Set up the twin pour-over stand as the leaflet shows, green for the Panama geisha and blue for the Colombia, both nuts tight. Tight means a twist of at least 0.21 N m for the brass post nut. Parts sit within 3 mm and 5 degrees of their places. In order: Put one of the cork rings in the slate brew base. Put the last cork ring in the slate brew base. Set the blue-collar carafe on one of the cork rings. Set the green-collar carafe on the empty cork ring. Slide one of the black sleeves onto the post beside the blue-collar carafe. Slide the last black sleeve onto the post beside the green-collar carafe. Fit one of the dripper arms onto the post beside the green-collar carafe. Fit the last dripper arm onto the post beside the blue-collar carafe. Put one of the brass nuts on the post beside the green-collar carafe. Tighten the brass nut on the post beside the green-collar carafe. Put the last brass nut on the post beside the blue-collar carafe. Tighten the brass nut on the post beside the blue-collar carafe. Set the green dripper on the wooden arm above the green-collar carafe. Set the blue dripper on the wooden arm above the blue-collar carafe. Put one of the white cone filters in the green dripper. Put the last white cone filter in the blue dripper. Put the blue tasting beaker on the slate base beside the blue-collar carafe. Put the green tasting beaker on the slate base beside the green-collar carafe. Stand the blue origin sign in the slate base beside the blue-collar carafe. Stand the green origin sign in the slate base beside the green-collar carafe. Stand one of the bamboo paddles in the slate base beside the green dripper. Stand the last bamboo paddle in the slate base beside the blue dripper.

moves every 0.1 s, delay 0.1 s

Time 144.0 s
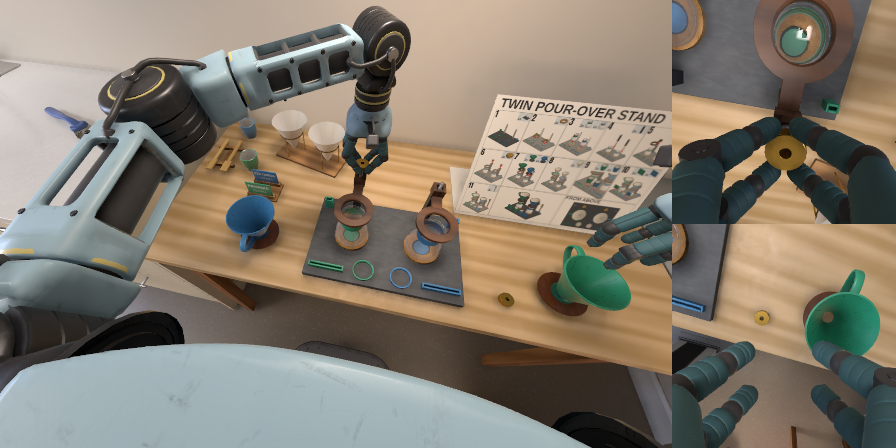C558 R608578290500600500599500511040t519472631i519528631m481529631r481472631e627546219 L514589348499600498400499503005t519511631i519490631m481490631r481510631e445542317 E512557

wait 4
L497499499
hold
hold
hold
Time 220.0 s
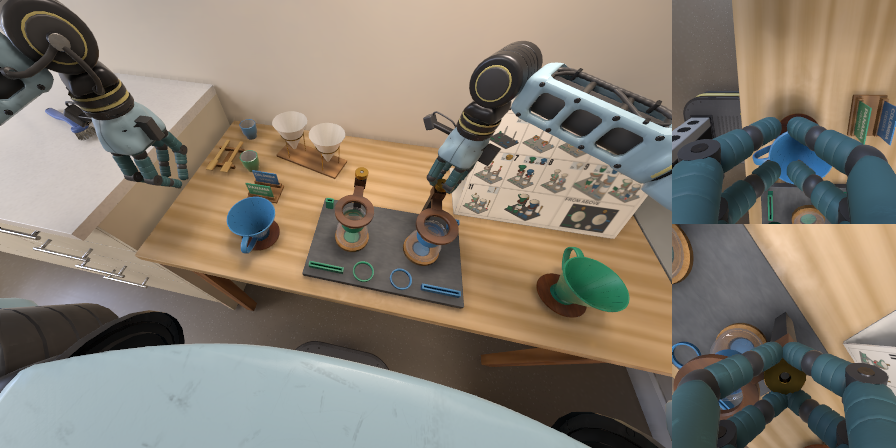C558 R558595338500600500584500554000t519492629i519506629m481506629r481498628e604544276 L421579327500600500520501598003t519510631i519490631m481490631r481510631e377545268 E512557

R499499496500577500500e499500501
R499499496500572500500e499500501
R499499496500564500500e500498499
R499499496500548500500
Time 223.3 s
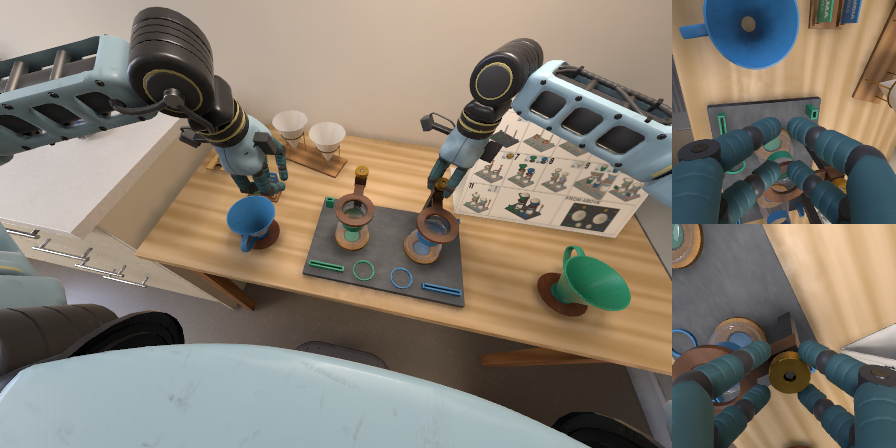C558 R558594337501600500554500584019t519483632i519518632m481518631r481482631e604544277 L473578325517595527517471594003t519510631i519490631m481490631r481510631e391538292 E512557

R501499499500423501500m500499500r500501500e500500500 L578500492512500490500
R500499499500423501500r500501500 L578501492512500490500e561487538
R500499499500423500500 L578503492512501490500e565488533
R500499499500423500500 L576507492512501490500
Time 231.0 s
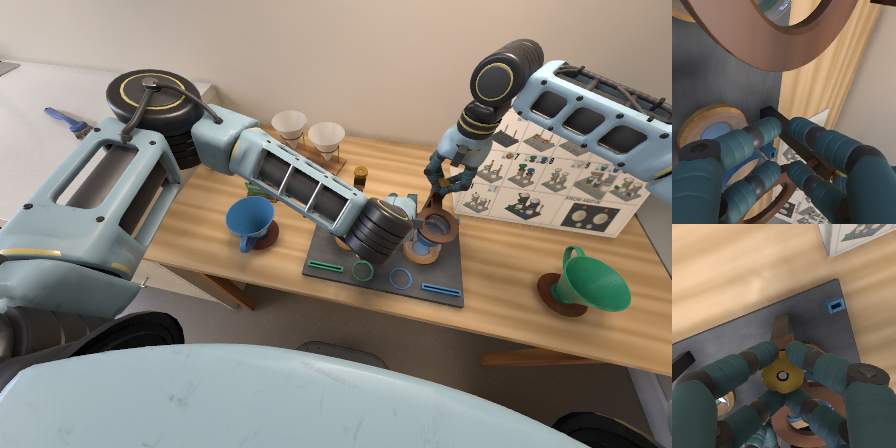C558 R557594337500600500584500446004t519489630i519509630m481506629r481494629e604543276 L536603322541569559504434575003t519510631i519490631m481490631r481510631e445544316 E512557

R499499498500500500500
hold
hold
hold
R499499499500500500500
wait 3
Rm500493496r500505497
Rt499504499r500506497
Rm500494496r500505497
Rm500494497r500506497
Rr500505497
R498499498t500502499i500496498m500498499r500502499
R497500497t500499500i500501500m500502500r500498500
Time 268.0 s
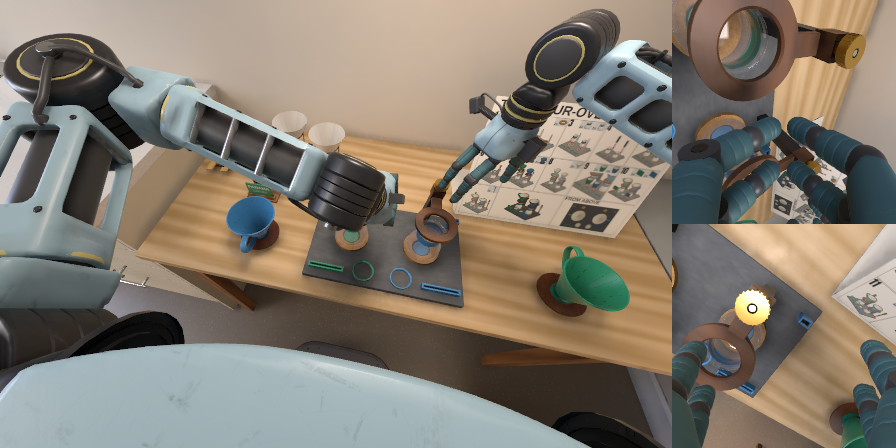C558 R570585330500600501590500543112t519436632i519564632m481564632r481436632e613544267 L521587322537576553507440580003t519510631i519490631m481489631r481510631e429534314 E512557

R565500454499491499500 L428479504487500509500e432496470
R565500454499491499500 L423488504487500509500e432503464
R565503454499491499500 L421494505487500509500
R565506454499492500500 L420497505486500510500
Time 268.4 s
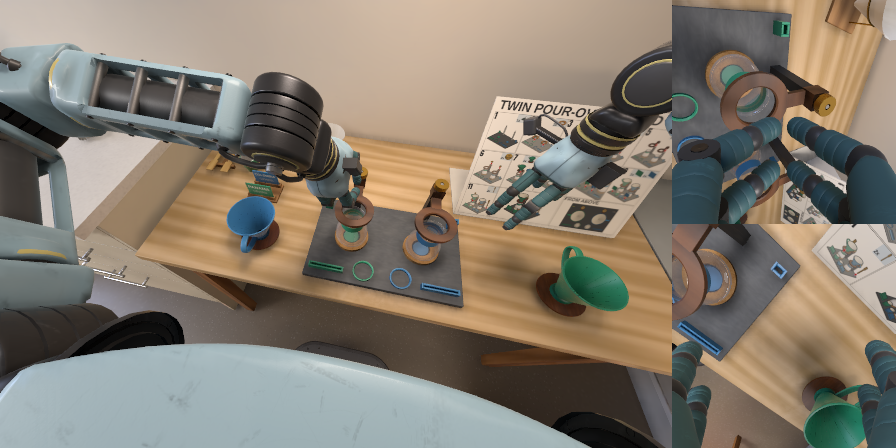C558 R593585315500600501585500552112t519434631i519566631m481566631r481434631e625546243 L498579323529587541513454588003t519510631i519490631m481489631r481510631e403533303 E512557

R565512455499491500500 L420499505486500510500
R564517456499491499500 L419499504486500510500
R561524458499491499500 L419500504487500510500
R556530460499492499500 L419500504487500510500
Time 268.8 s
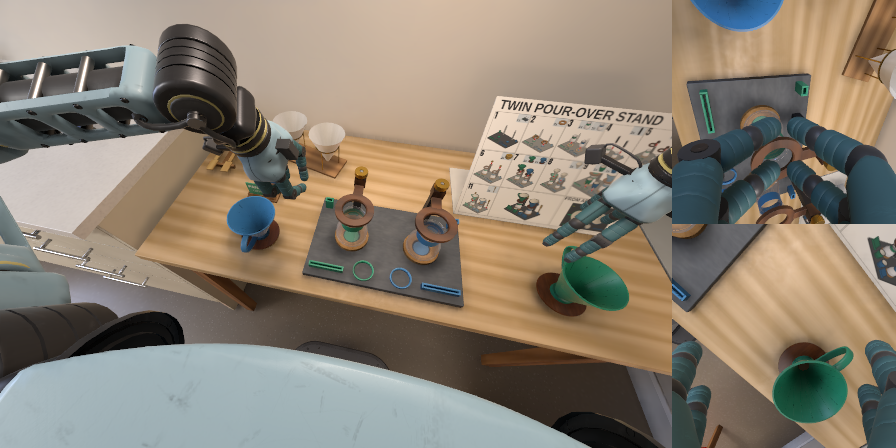C558 R611588303499600501581500559112t519434631i519566631m481566631r481434631e627547229 L476578325521593530516466593003t519510631i519490631m481489631r481510631e391537292 E512557

R547533466499493499500 L419500505487500510500
R537532473500494499500 L420500505487499510500
R525526482 L421500505487499510500
R514519489 L423501505487499510500
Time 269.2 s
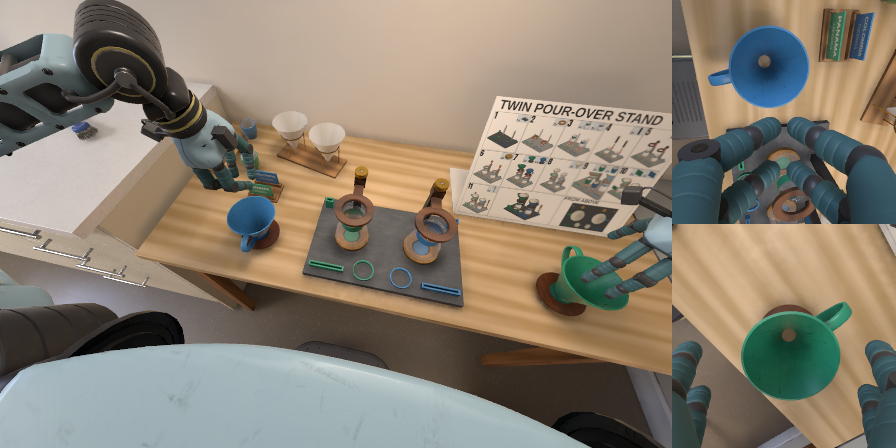C558 R628599292500600500575500566112t519434631i519566631m481566631r481434631e626547215 L449578327512598515519483597003t519510631i519490631m481489631r481510631e380543276 E512557

R506511494 L430501504488500509500
L440501503490500508500
L456500502493500506500
R500500499 L470500501495500505500
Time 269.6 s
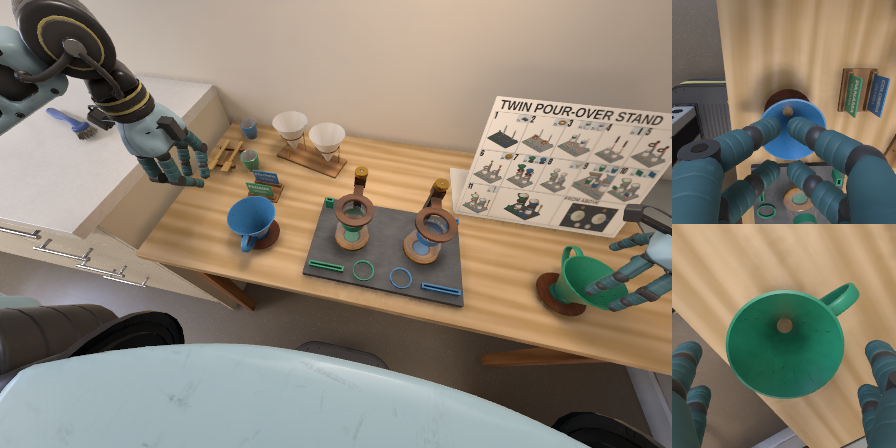C558 R631603290500600500574500567112t519434631i519566631m481566631r481434631e626547213 L428578328504600503520496598003t519510631i519490631m481489631r481510631e378545270 E512557

L483500500
hold
hold
hold
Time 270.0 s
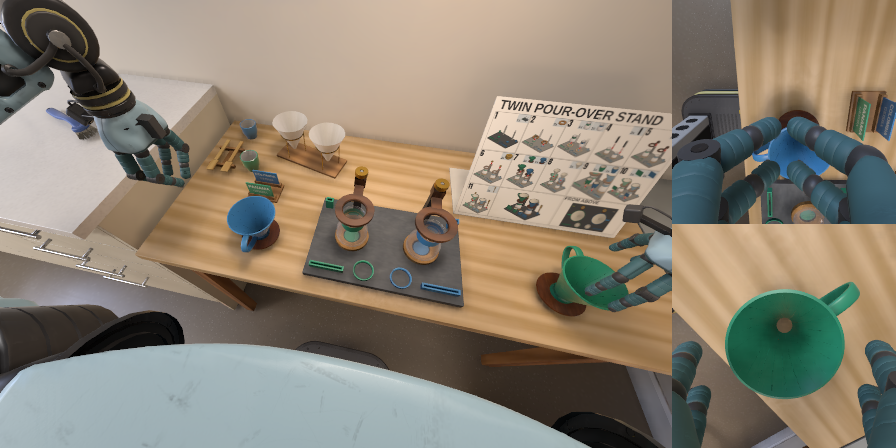C558 R631603290500600500574500567112t519434631i519566631m481566631r481434631e626547213 L422578328501600500520500598003t519510631i519490631m481489631r481510631e377545270 E512557

hold
hold
R500507500500499500500
R500515500500498500500
R500525500
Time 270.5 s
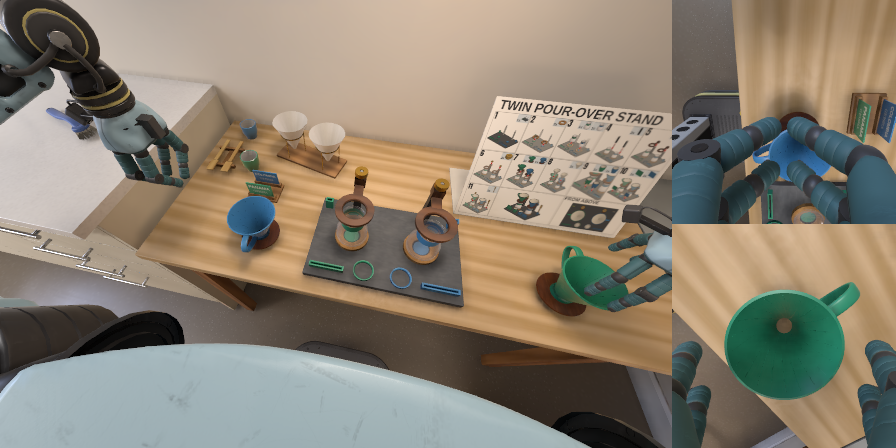C558 R631604290500600500574500567112t519434631i519566631m481566631r481434631e626547213 L422578328500600500520500598003t519510631i519490631m481489631r481510631e377545270 E512557

R500530500500498500500
R500528499
R500520499500499500500
R500512499
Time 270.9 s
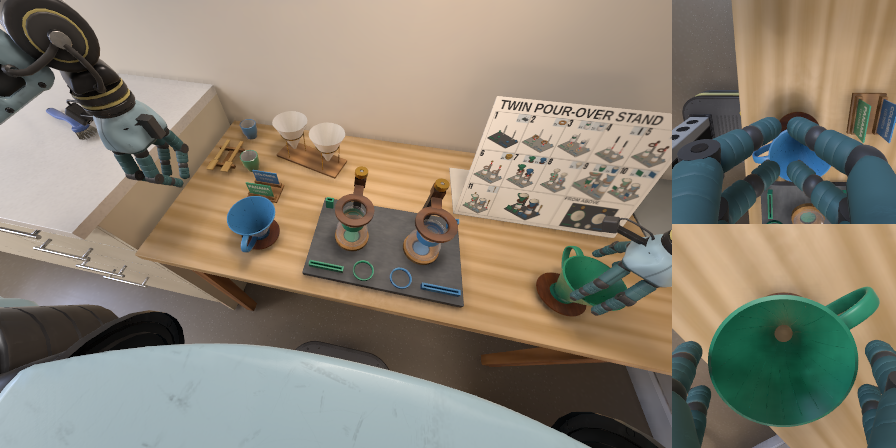C558 R631612290500600500573500569112t519434631i519566631m481566631r481434631e626548214 L422578328500600500520500598003t519510631i519490631m481489631r481510631e377545270 E512557

hold
hold
R499500499
hold
hold
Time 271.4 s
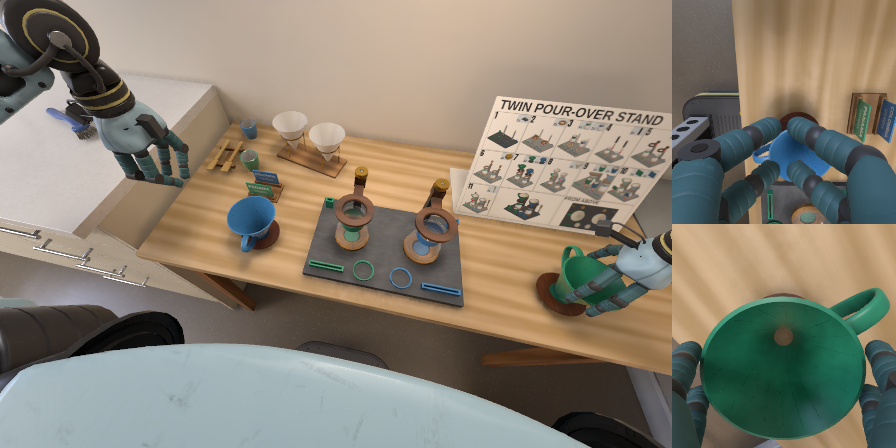C558 R631614290500600500573500569112t519434631i519566631m481566631r481434631e626548215 L422578328500600500520500598003t519510631i519490631m481489631r481510631e377545270 E512557

Rt500506500i500494500m500494500r500506500
Rt500512500i500488500m500488500r500512500
hold
Rt500501500i500497501m500497501r500503501
Rt500506503i500486504m500486504r500512504
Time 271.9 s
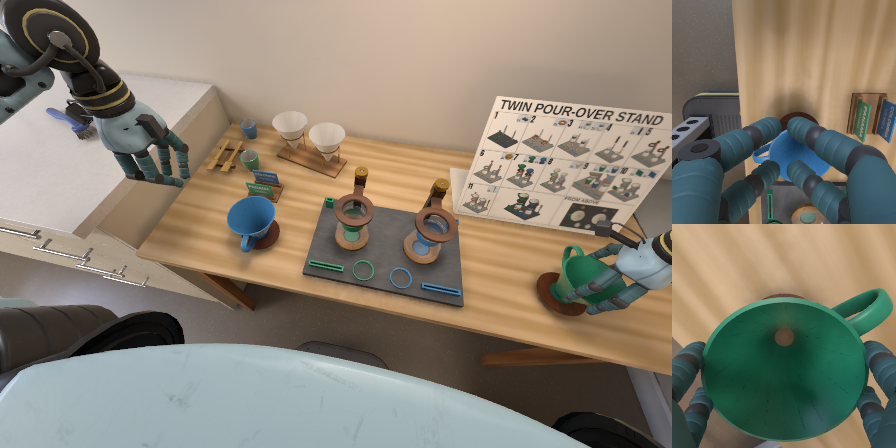C558 R631615290500600500573500569105t519440630i519561630m481562630r481440630e626548215 L422578328500600500520500598003t519510631i519490631m481489631r481510631e377545270 E512557

Rt500514504i500475505m500475505r500523505
Rt500518504i500471505m500471505r500528505
Ri500473504m500473504r500528504
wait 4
R500500500
hold
hold
hold
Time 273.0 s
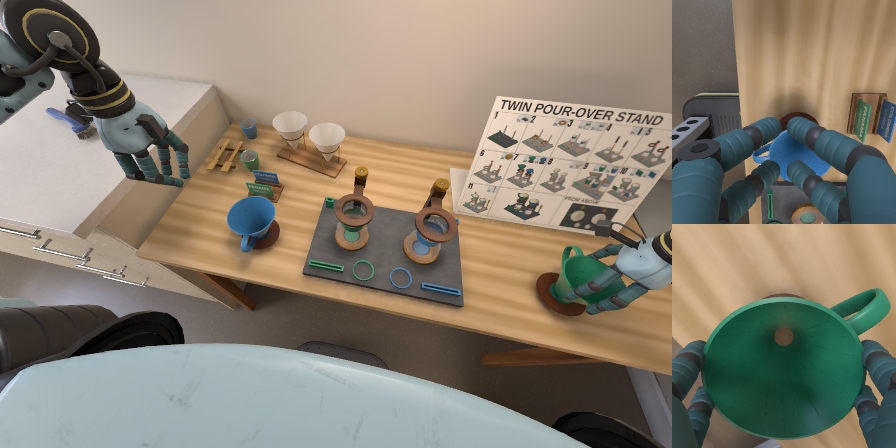C558 R631614291500600500573500569104t519440632i519560632m481560632r481440632e627548215 L422578328500600500520500598003t519510631i519490631m481489631r481510631e377545270 E512557

R500495499
R499488500
R495475501500497500500
R488463503500494500500
R477451506500488500500
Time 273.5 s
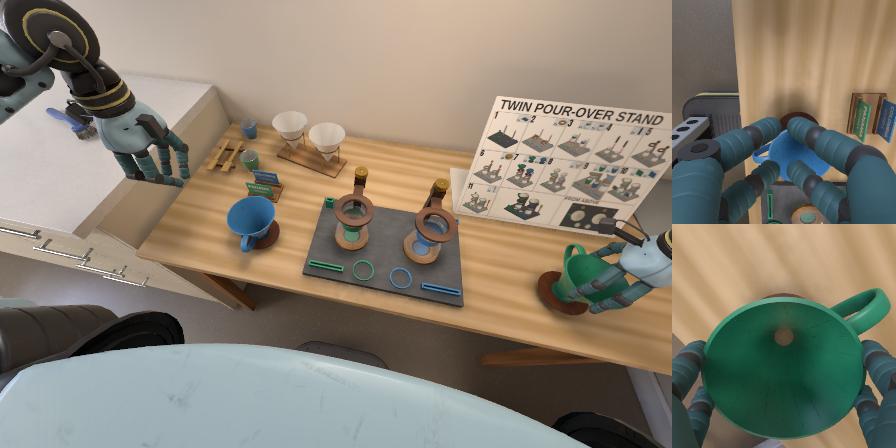C558 R630610291500600500572500570104t519440632i519560632m481560632r481440632e626548215 L422578328500600500520500598003t519510631i519490631m481489631r481510631e377545270 E512557

R466445509500483500500
R457442512500479500500
R450443515500477500500
R444446516500476500500
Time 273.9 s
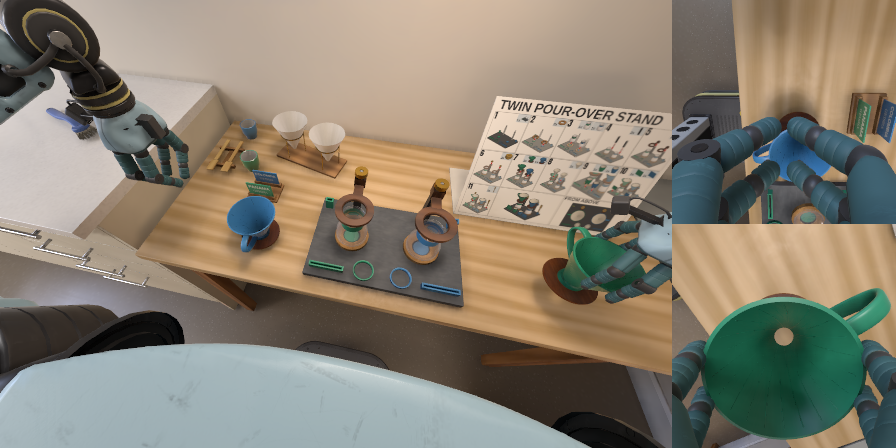C558 R622596293500600500561500579104t519440632i519560632m481560632r481440632e627547217 L422578328500600500520500598003t519510631i519490631m481489631r481510631e377545270 E512557

R440450517500475500500e501492542 Le500500499
R436457518499475500500e499490547
R432463520499475500500e495486554
R429472521499475501500
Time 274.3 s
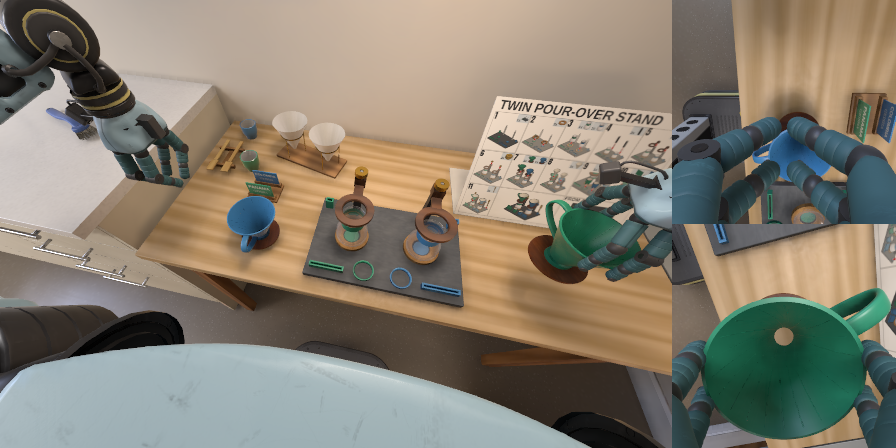C558 R604581299500600500538500592104t519440632i519560632m481560632r481440632e627546228 L422578328500600500520500598003t519510631i519490631m481489631r481510631e377545270 E512557

R426480522500475501500
R424488522500475501500
R423493522500475501500
R422497522500475501500
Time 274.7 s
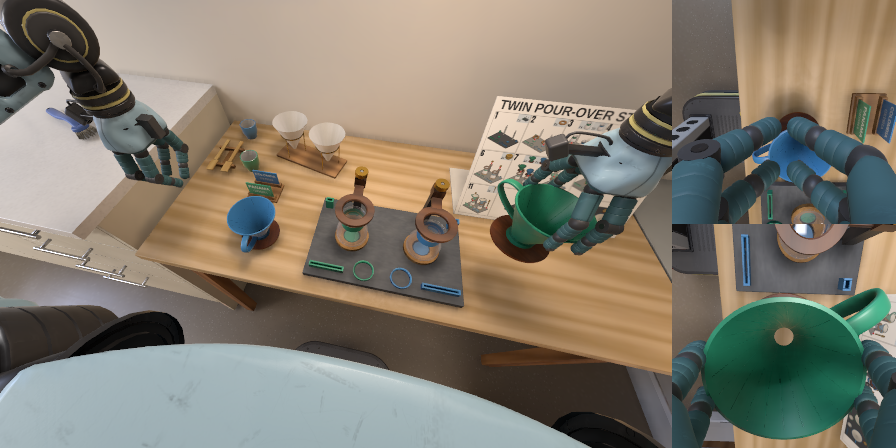C558 R583573305501600500513500599104t519440632i519560632m481560632r481440632e624542246 L422578328500600500520500598003t519510631i519490631m481489631r481510631e377545270 E512557

R422498522500475501500e465490561
R422499522501475501500e459489559
R422500522501475501500e454489556
R421500522501475501500e449483551
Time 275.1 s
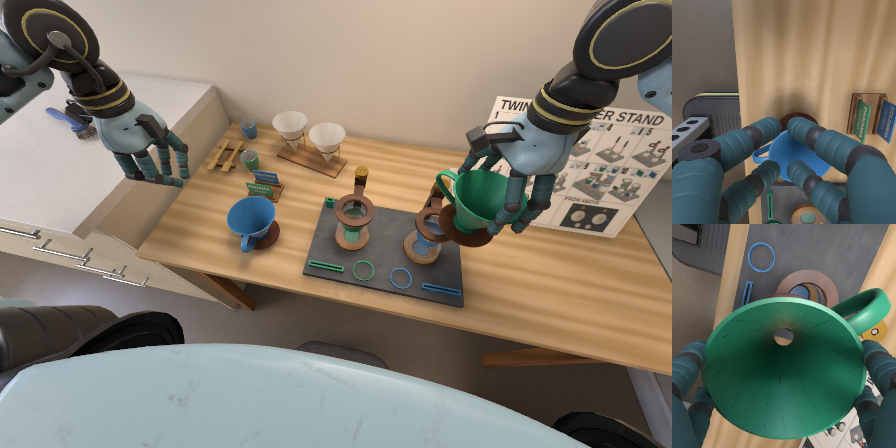C558 R559572312501600499486501599104t519440632i519560632m481560632r481440632e614539265 L422578328500600500520500598003t519510631i519490631m481489631r481510631e378545269 E512557

R422500522501475501500e444483547
R422500522501475501500e441486542
R424500522501476501500e437490538
R429502520501477501500
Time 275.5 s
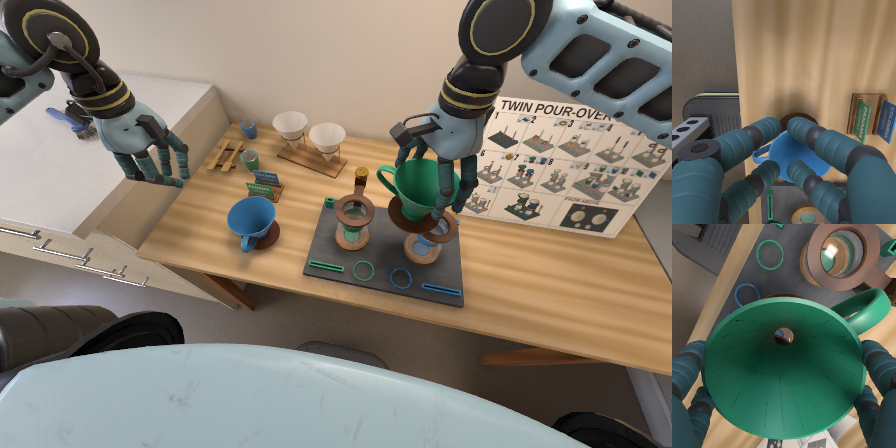C558 R535572320501600499461501592104t519440632i519560632m481560632r481440632e598534280 L422579328500600500520500598003t519510631i519490631m481489631r481510631e378545269 E512557

R437504518501479501500
R452509513501484501500
R467512508501489501500
R482513504
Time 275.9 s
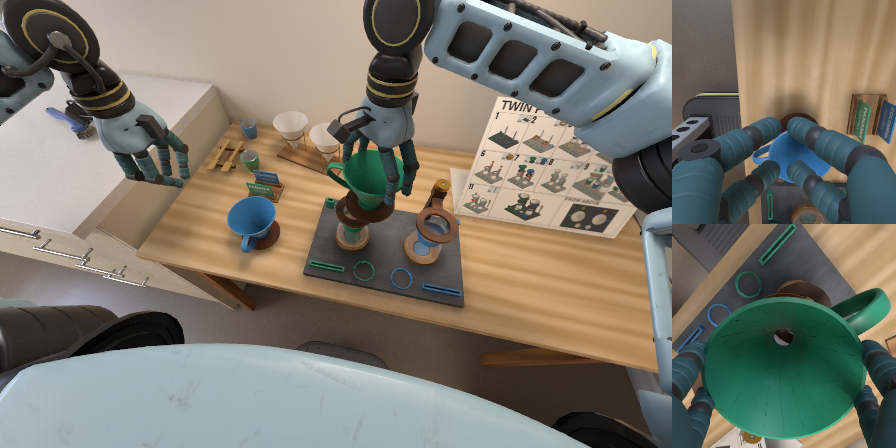C558 R514574326501600499440502580104t519440632i519560632m481560632r481440632e578534290 L422579328500600500520500598003t519510631i519490631m481489631r481510631e378545269 E512557

R492511501501497501500
hold
hold
hold
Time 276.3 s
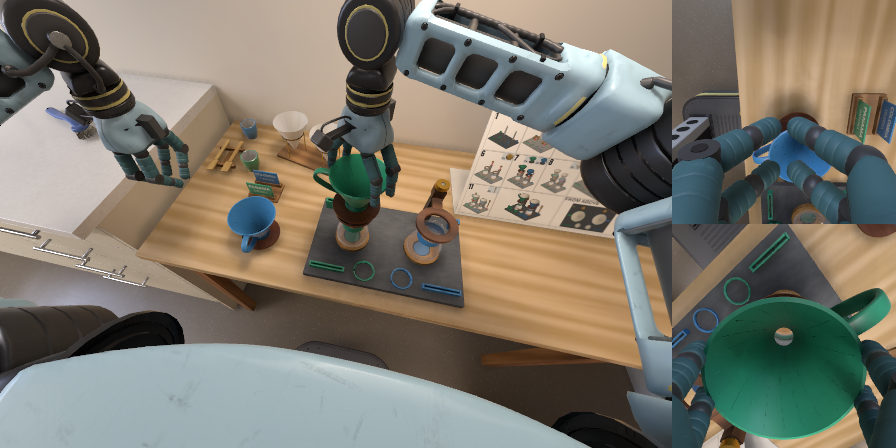C558 R510577327500600499437501577104t519440632i519560632m481560632r481440632e576535291 L422579328500600500520500598003t519510631i519490631m481489631r481510631e378545269 E512557

hold
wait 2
Rt498517504i501473504m501473504r501527504
R502499499i501473504m501473504r501527504
Rt499517503i501473503m501473503r501527503
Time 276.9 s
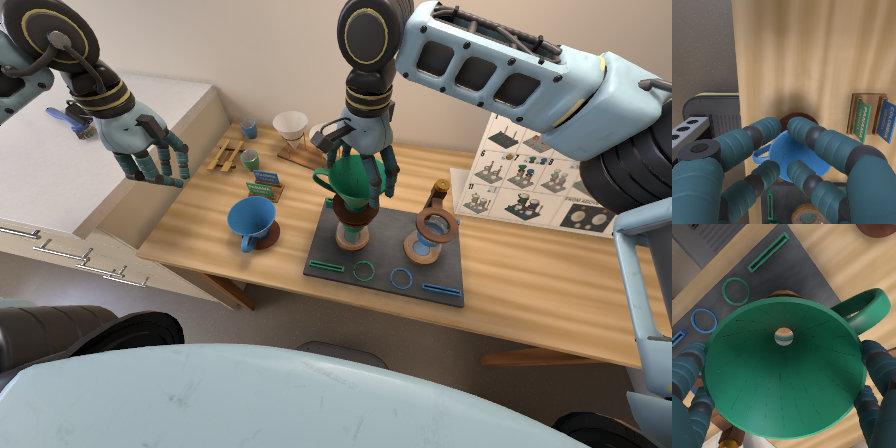C558 R510577327500600500437501577104t519440632i519560632m481560632r481440632e576535291 L422579328500600500520500598003t519510631i519490631m481489631r481510631e378545269 E512557

Ri501473504m501472504r501526504
Ri501473504m501472504r501526504
Ri501473504m501472504r501526504
Ri501472503m501472503r501526503
Ri501472503m501472503r501526503
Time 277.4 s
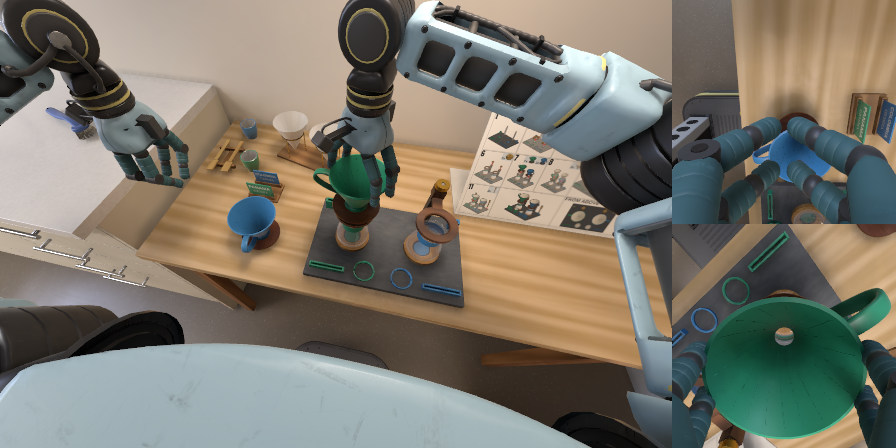C558 R510577327500600500437501577104t519440632i519560632m481560632r481440632e577535291 L422579328500600500520500598003t519510631i519490631m481489631r481510631e378545269 E512557

R500499498
R500499497i501473503m501472503r501526503
R500500497
R500501497
R500504498
R501506498
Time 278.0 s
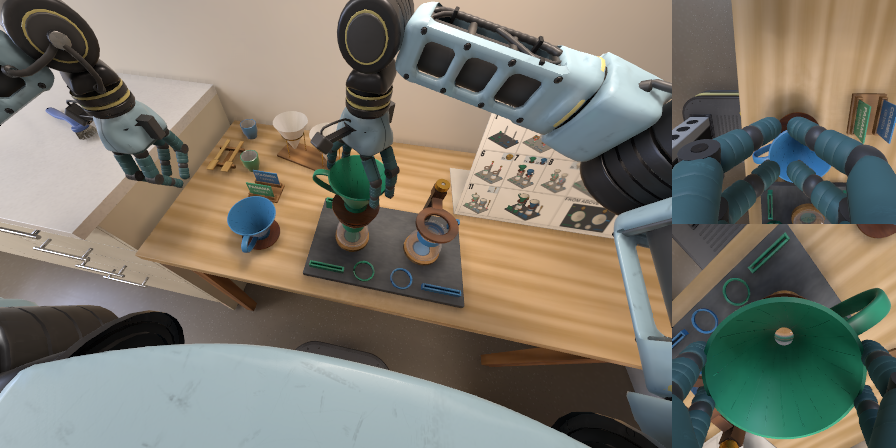C558 R510578327500600500437500577104t519440632i519560632m481560632r481440632e577535291 L422579328500600500520500598003t519510631i519490631m481489631r481510631e378545269 E512557

R501508499
R501508499
R501508499
R501506498
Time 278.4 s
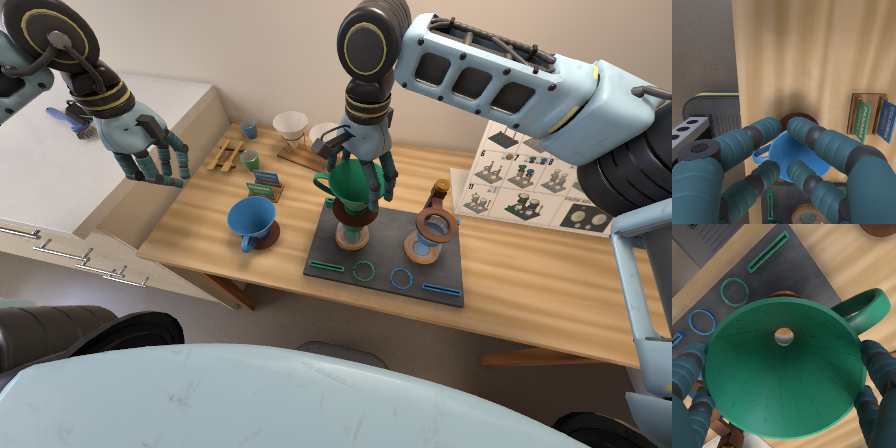C558 R510581327500600500437501577104t519440632i519560632m481560632r481440632e577537291 L422579328500600500520500598003t519510631i519490631m481489631r481510631e378545269 E512557

R501504498
hold
hold
hold
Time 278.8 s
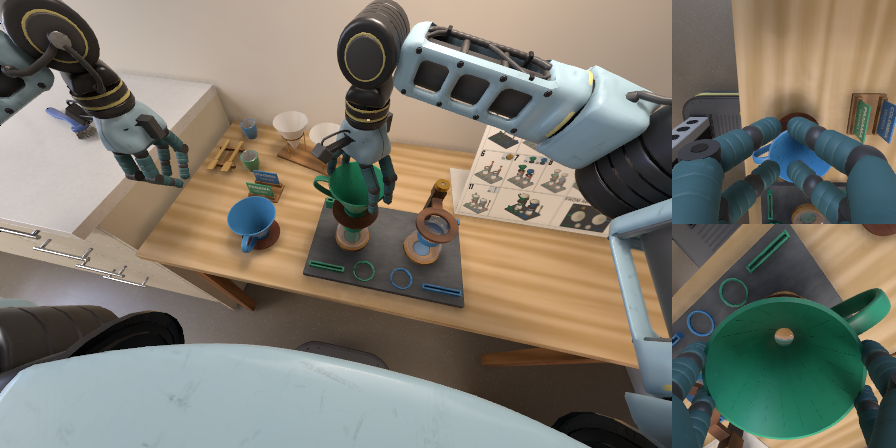C558 R510582326500600500437500577104t519440632i519560632m481560632r481440632e577537291 L422579328500600500520500598003t519510631i519490631m481489631r481510631e378545269 E512557

hold
R501500499t499509502i501486503m501486503r501513503
Rt500501500i500501500m500501500r500501500
Rt500498500i500502500m500502500r500498500
Rt500497500i500503500m500503500r500497500
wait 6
R500496498
R500491498
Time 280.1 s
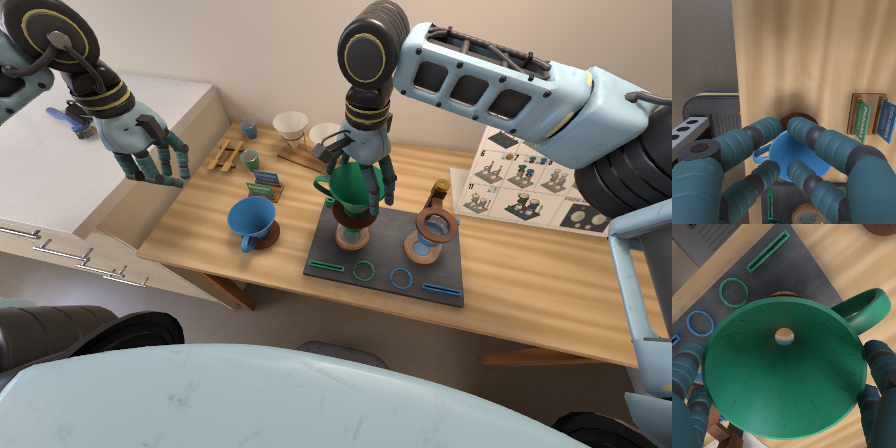C558 R510582327500600500437501577112t519436632i519564632m481564632r481436632e577537291 L422579328500600500520500598003t519510631i519490631m481489631r481510631e378545269 E512557

R500484498
R501477499t500499500i500501500m500501500r500499500
R501475499t500498500e496486498
R501476499r500498500
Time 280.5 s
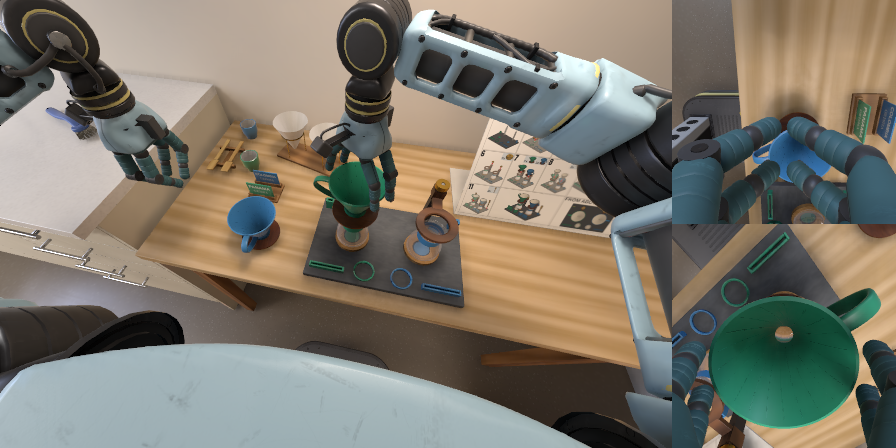C558 R510578327500600500437500577112t519436632i519564632m481564632r481436632e577536291 L422579328500600500520500598003t519510631i519490631m481489631r481510631e378545269 E512557

R501482499i500501500m500501500
R501489498r500499499
hold
hold
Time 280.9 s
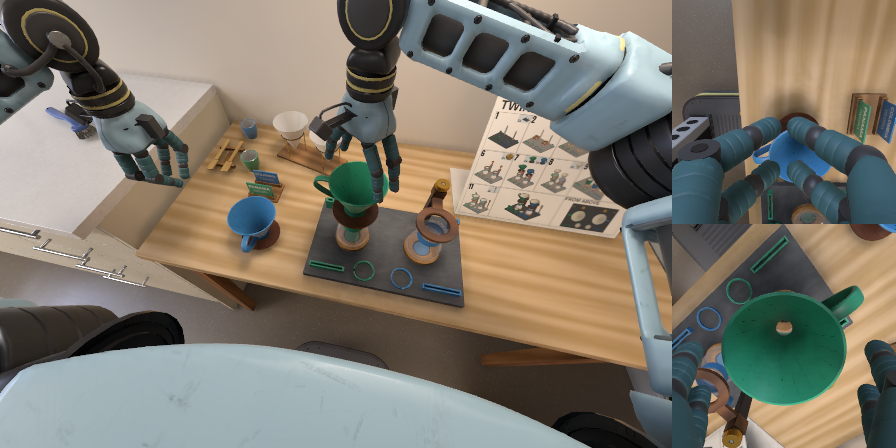C558 R510572327500600500437500577112t519434632i519566632m481566631r481434632e576532290 L422578328500600500520500598003t519510631i519490631m481489631r481510631e378545269 E512557

hold
hold
R505500497 L504496499500503500500t500512500i500488500m500489500r500512500
R511500495 L509492499500508500500t500522500i500476500m500477500r500524500
R524500490 L521486500500518500500t500530501i500465500m500466500r500534500
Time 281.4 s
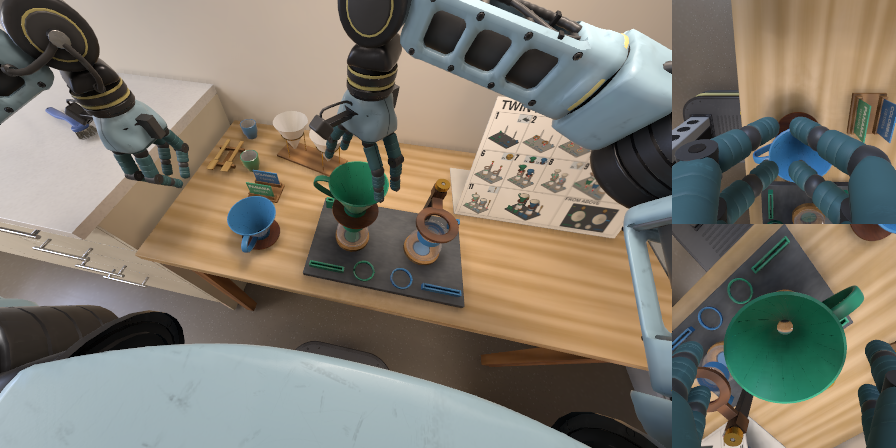C558 R511572326500600500437500577112t519434632i519566632m481566631r481434631e576532290 L423578328500600500521500598013t519515631i519486631m481486631r481514631e378545269 E512557

R538499485 L533482502500529500500t500538500i500460500m500461500r500539500e510488523
R553499480 L547485503500540500500t500535500i500465500m500465500r500534500e515483532
R564499476500500500500 L555494504501549500500m500476499r500524499
R570500473 L555513503500555500500t500514499i500485499m500485499r500516499
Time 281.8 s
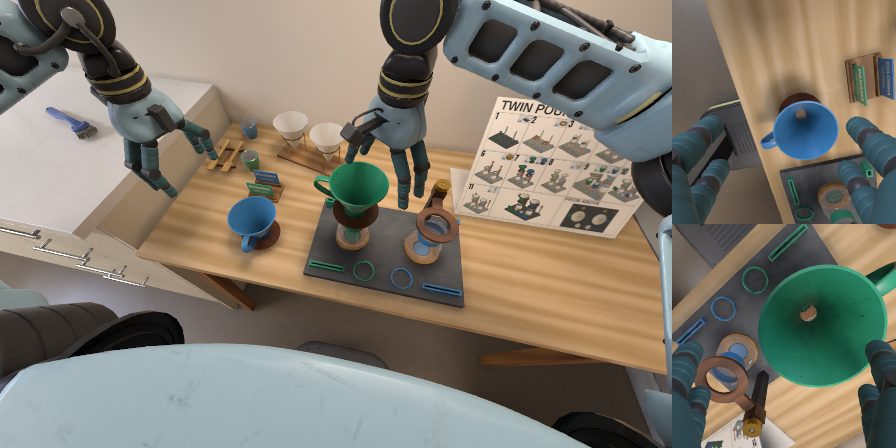C558 R522572322500600500437500577112t519435632i519566632m481566631r481434631e586533287 L433574329500600500550500587097t519557632i519445632m481445633r481555632e381543276 E512557

R573500471t500499499 L548532502500558500500m500492499r500508499
R574500470 L535551501500558499500
R574500470e553507448 L523561500500557499500
R575500470 L512562499501550499500
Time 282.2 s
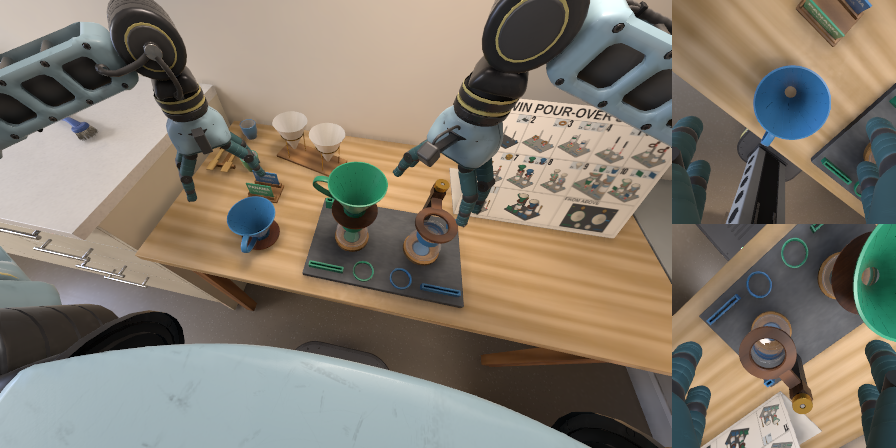C558 R546572313499600501436499577112t519434631i519566632m481566632r481434631e608537272 L447586330499600499594501535112t519566632i519434631m481434631r481566631e386542286 E512557

R575500469499500499500 L505556498501541499500
R575501469 L502542498501528499500
R575503470 L500528498501517499500
R575505470 L500516499
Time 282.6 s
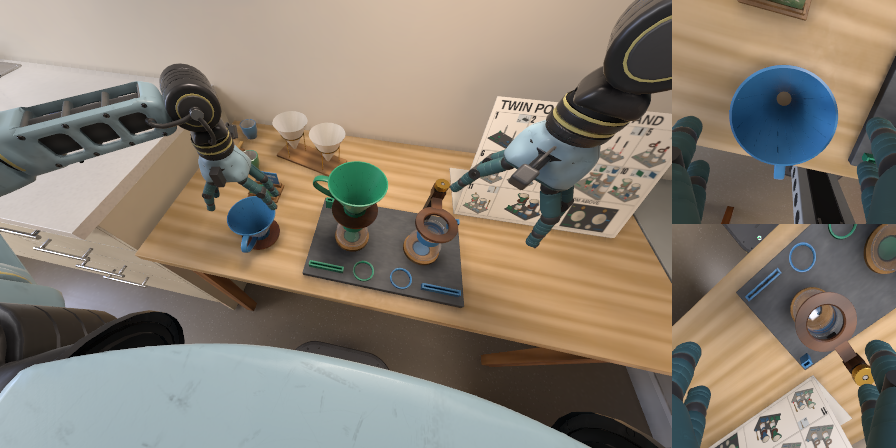C558 R567572306499600501436499577112t519434631i519566632m481566632r481434631e619539257 L449600330500600500600500501112t519566632i519434631m481434631r481566631e386545287 E512557

R574507471
R573510471
R570511472 L500500499500500500500
R563512474
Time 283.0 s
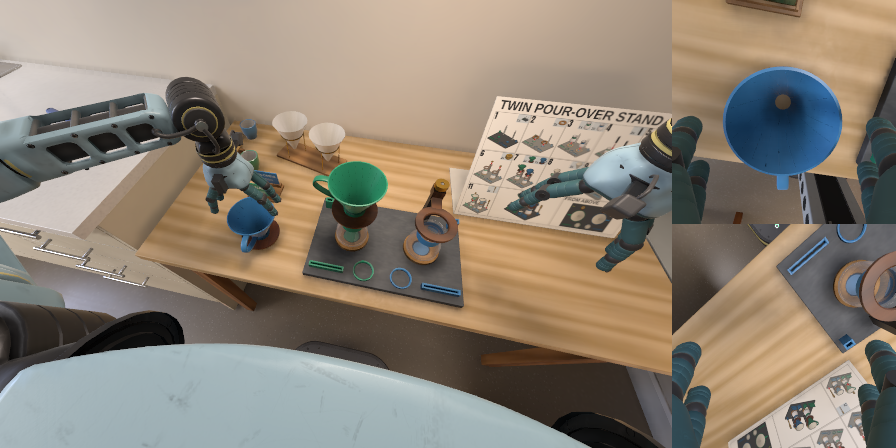C558 R589574297499600501436499577112t519434631i519566632m481566632r481434631e626543237 L449603330500600500600500496112t519566632i519434631m481434631r481566631e385546287 E512557

R554511478500500499500
R539509483
R526506489
R514504493
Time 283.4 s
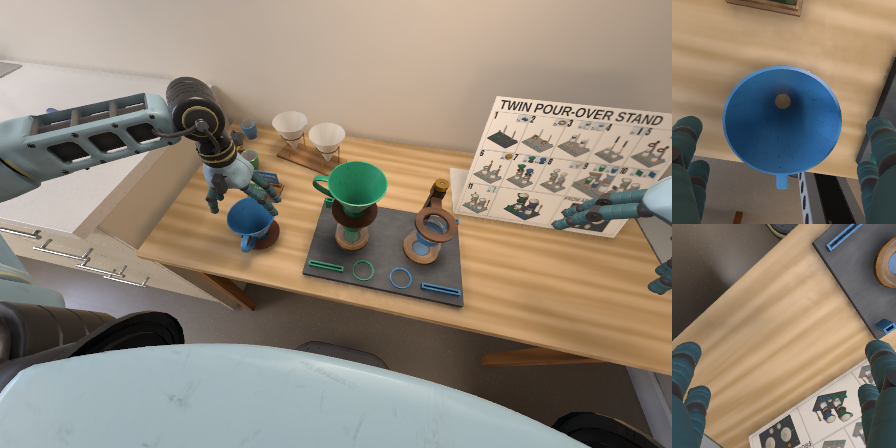C558 R605578291499600501436499577112t519434631i519566632m481566632r481434631e627545222 L449603330500600500600500496112t519566632i519434631m481434631r481566631e385546287 E512557

hold
hold
hold
R500499499
hold
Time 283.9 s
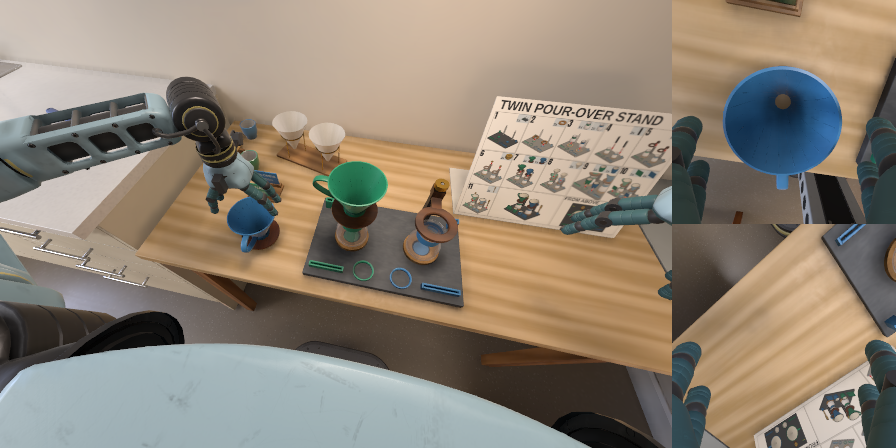C558 R608579290500600501436499577112t519434631i519566632m481566632r481434631e627546219 L449603330500600500600500496112t519566632i519434631m481434631r481566631e386546287 E512557

hold
hold
R499499500
R498499500
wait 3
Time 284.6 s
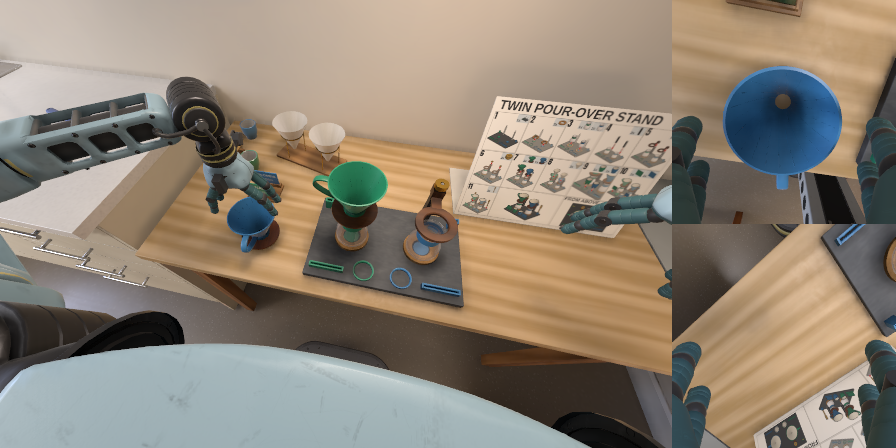C558 R608578291500600501436500577112t519434631i519566632m481566632r481434631e627546219 L449603330500600500600500496112t519566632i519434631m481434631r481566631e386546287 E512557

hold
L499507499
L498516500
L498526499
L498531499e500505502
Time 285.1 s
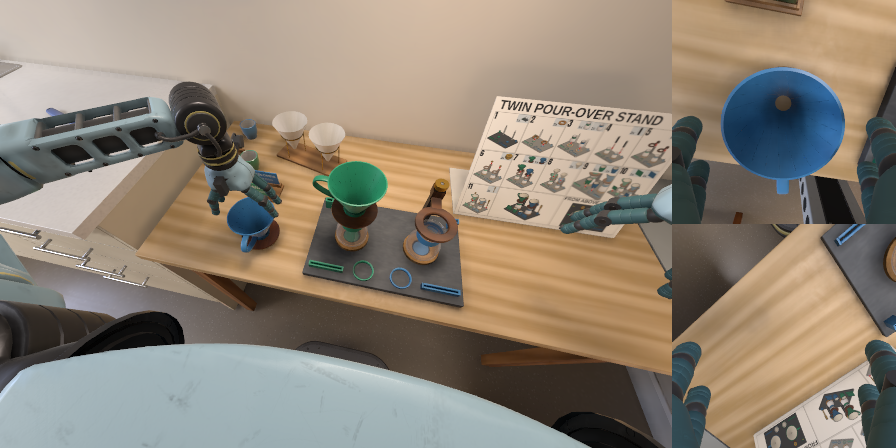C558 R608578291500600501436499577112t519434631i519566632m481566632r481434631e627546220 L448607330500600500600500496112t519566632i519434631m481434631r481566631e386547287 E512557

L499527499e500504502
L499520499e500502502
L499511499e501502501
Le500500501
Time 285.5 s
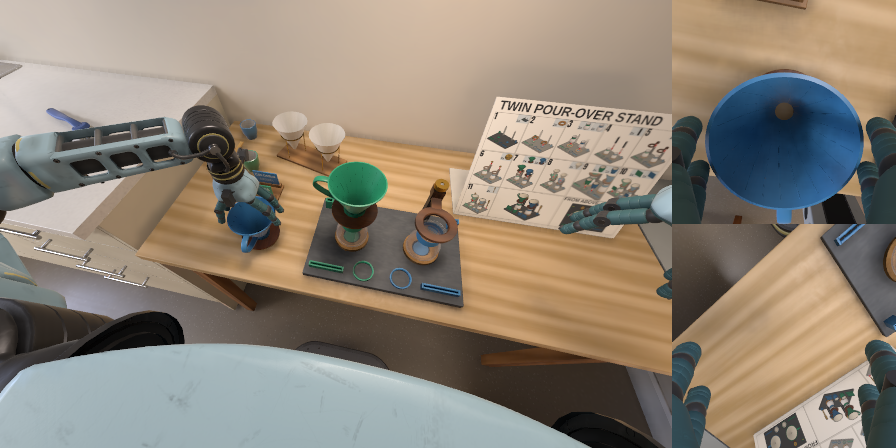C558 R608579291500600501436500577112t519434631i519566632m481566632r481434631e627546219 L448614330500600500600500496112t519566632i519434631m481434631r481566631e386548287 E512557

hold
hold
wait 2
Lt500488500i500512500m500512500r500488500
hold
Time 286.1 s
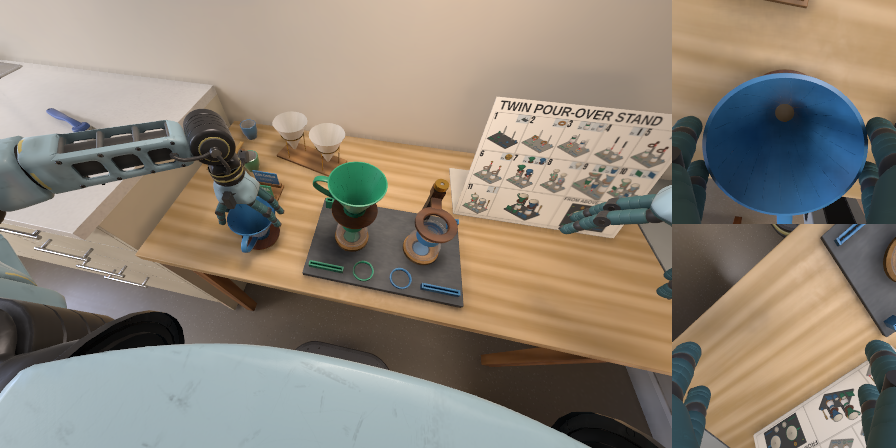C558 R608579291500600501436499577112t519434631i519566632m481566632r481434631e627546219 L448615330500600500600500496112t519564632i519435632m481435632r481564632e386548287 E512557

hold
Lt500500501i500505502m500505502r500496502
Lt500494504i500516506m500516506r500486505
Lt500486505i500527506m500527506r500475506
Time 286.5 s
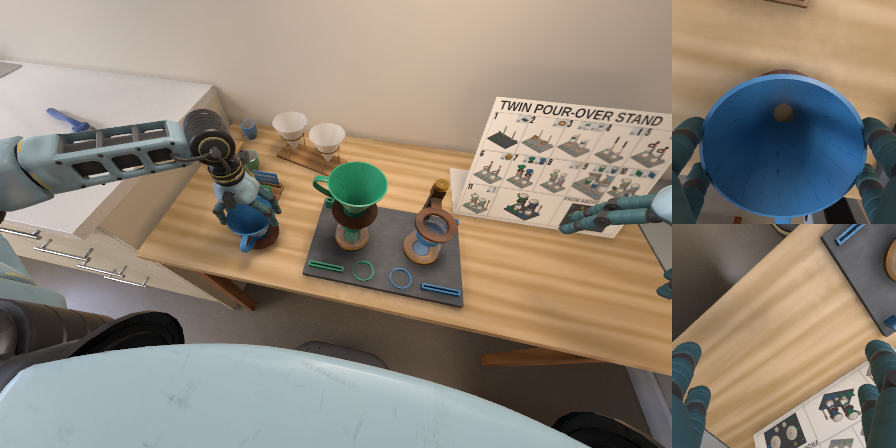C558 R608579291500600501436500577112t519434631i519566632m481566632r481434631e627546219 L448615330500600500600500496107t519562632i519439631m481439631r481561631e386548287 E512557

Lt500483504i500527505m500527505r500472505
L500500499
Lt499484503
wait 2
L499496499
L499491499
